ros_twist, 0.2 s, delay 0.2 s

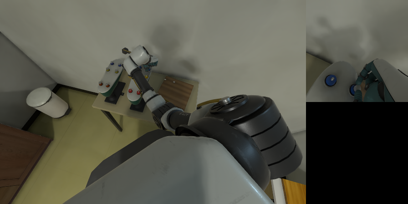R 543 -326 190, 1 0 -100, 52 -86 1, 2, tips 13 35 106, 19 59 109, 6 45 63, -10 42 56, -22 42 51. Base. Head -33 61. Camera 49 -39 785, 40 -26 -88, -54 -84 0

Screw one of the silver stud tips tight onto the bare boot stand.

twist: {linear: {x: -0.003, y: 0.000, z: 0.003}, angular: {x: 0.00, y: 0.00, z: 0.00}}
gripper: {position: 0.006}
thumb: {thumb_x: -0.019, thumb_y: -0.049, thumb_z: 0.020}
index: {index_x: -0.007, index_y: 0.045, index_z: 0.016}
middle: {middle_x: 0.000, middle_y: 0.000, middle_z: 0.000}
ring: {ring_x: 0.000, ring_y: -0.005, ring_z: -0.001}
little: {little_x: 0.000, little_y: 0.000, little_z: 0.000}
cmd_vel: {linear: {x: 0.000, y: 0.000}, angular: {z: 0.00}}
head: {pan: 0.00, tilt: 0.00}
